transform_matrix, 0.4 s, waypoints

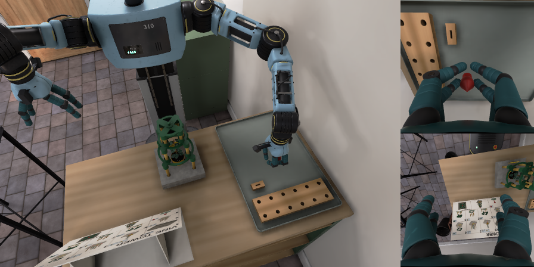R 443 -249 446, 0 0 -100, 0 100 0, 112, tips 19 -66 131, 19 66 131, -19 66 131, -19 -66 131. L 529 409 118, 1 1 -100, -99 -13 -1, 5, tips 19 13 128, 19 -8 127, -19 -19 131, -19 19 131. Base. Camera 960 114 951, -59 4 -81, 16 99 -6
right matrix: -1.000 0.000 -0.003 0.443 0.000 1.000 -0.001 -0.249 0.003 -0.001 -1.000 0.446; gripper: 0.112; thumb: 0.019 -0.066 0.131; index: 0.019 0.066 0.131; middle: -0.019 0.066 0.131; ring: -0.019 -0.066 0.131
left matrix: 0.127 -0.992 0.007 0.529 -0.992 -0.127 0.005 0.409 -0.004 -0.008 -1.000 0.118; gripper: 0.005; thumb: 0.019 0.013 0.128; index: 0.019 -0.008 0.127; middle: -0.019 -0.019 0.131; ring: -0.019 0.019 0.131
base: 0.000 0.000 0.000

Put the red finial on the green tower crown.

left matrix: 0.128 -0.992 -0.002 0.492 -0.992 -0.128 0.000 0.275 -0.001 0.002 -1.000 0.214; gripper: 0.004; thumb: 0.019 0.012 0.128; middle: -0.019 -0.007 0.126; ring: -0.019 0.008 0.126
